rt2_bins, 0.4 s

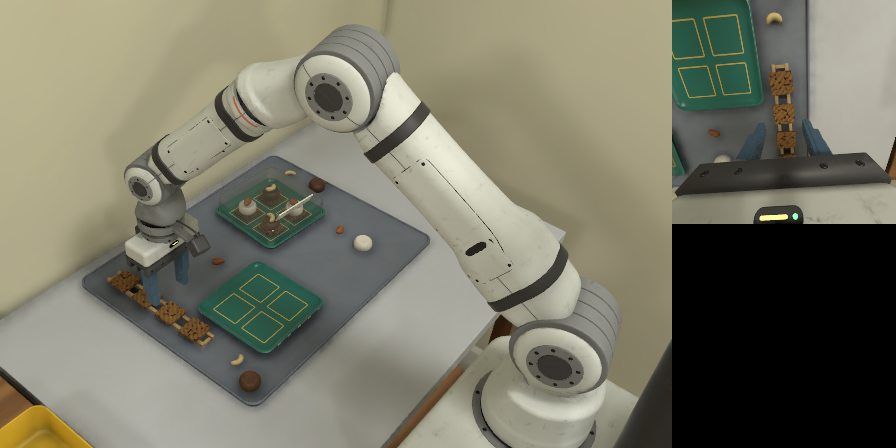R 636 136 877, -1 0 -100, -4 100 0, 51. Base. Camera -71 684 1774, 44 -62 -65, -78 -63 7

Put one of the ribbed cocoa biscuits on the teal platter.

0 127 128 95 128 128 128 136 128 128 128
